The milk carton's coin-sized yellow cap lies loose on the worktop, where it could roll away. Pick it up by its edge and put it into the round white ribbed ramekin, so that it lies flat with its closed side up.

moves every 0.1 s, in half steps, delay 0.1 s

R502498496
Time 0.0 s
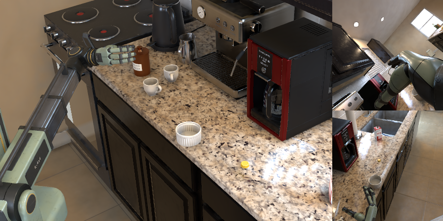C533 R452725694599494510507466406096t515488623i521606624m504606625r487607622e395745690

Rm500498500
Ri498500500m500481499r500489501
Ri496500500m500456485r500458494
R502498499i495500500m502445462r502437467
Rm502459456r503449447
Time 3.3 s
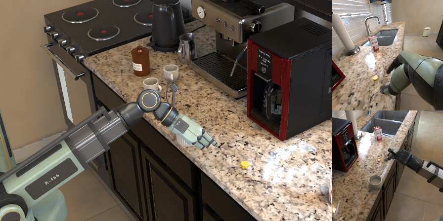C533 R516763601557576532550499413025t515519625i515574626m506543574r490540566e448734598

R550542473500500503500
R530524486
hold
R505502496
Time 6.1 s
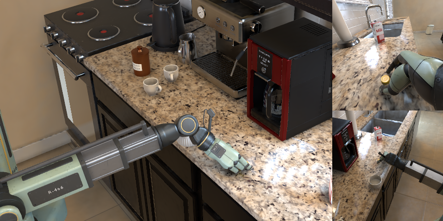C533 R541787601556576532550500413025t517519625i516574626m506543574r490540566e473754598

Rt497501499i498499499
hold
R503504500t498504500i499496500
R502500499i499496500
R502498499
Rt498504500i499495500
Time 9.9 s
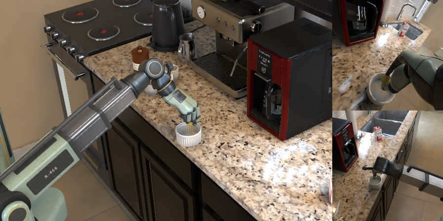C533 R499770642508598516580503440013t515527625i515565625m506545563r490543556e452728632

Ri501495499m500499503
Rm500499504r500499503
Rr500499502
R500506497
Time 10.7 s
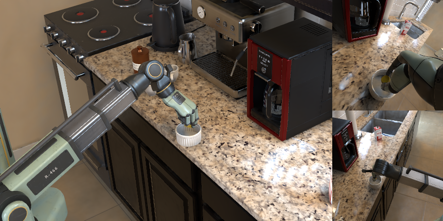C533 R499775643507598516580504440012t515527625i515565626m506543567r490541560e452732632

R500540497502500499500
R500534497
R500524497
R500516497
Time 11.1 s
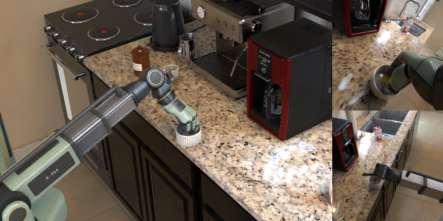C533 R498780643508598516580504440012t515527625i515565626m506543567r490541560e452736632

hold
R500504497
hold
hold
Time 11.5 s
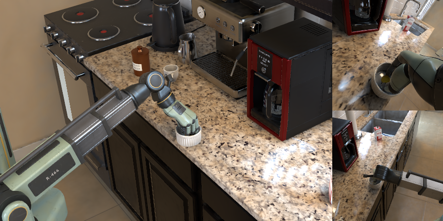C533 R498783643508598516580503440012t515527625i515565626m506543567r490541560e452738632

hold
R500498497t501503499i500497499
R500496497t501500500i500500501
Rt500499500i500501500
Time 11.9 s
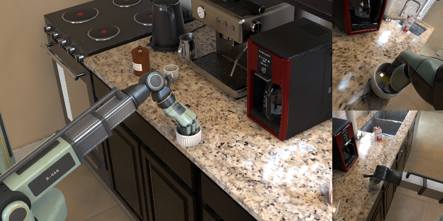C533 R498783643508598516580503440013t515527625i515565626m506543567r490541560e452738632

R502494499
R502494499t499499500i500501499
R502492499t500498500
R500486497t500496500i500503500
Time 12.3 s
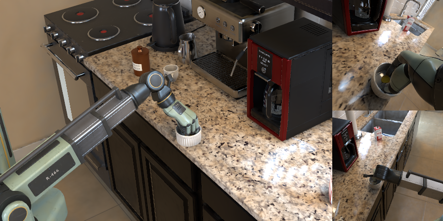C533 R499782643508598516580503440015t515526625i515567626m506544567r490541560e452738632

R500478497
R500464497
R499452496t500499500m500500502r500500502
R497436493503500497500t500502500m500500504r500499504
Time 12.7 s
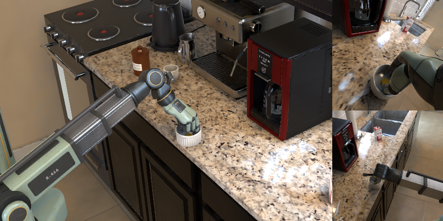C533 R498779643508598516580503440020t515522625i515570626m506544567r490541560e452734632

R490424488508500494500i500499500m500500502r500499505
R481422479517500486500m500500502
R471426470524500478500m500500502r500500502
R462436459530502473500r500500501
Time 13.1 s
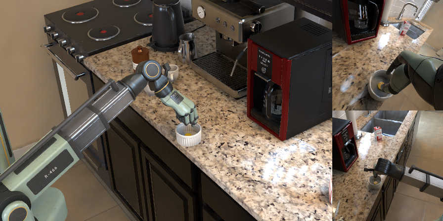C533 R497769641511598520580503440018t515524625i515569626m506543570r490540565e450727629

R453446451533502471500m500500502
R445458444536502471500m500500502
R440466441536500471500
R441476440533500471500
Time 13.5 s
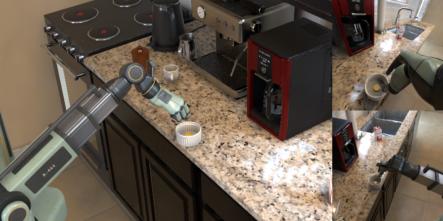C533 R491760636525590535580501440017t515524625i515569626m507543573r490540566e437725617

R446482446530502473500
R461490462523502481500
hold
hold
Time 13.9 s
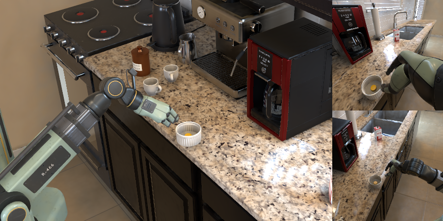C533 R483756628537579549580500440017t515524625i515569626m507543574r490540566e423729603

R499498496502500499500
hold
hold
hold
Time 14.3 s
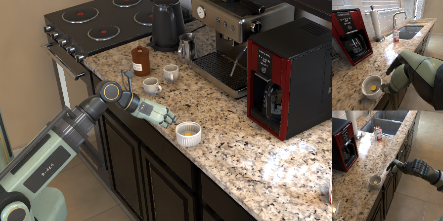C533 R482756627539577551580500440017t515524625i515569626m507543574r490540566e421730601

hold
hold
hold
hold
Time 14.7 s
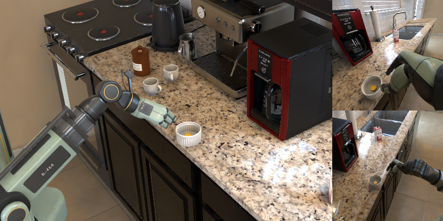C533 R482756627539577551580500440017t515524625i515569626m507543574r490540566e421730601

hold
hold
hold
hold
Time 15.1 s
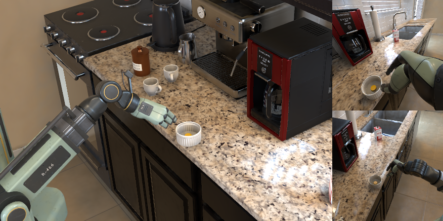C533 R482756627539577551580500440017t515524625i515569626m507543574r490540566e421730601

done
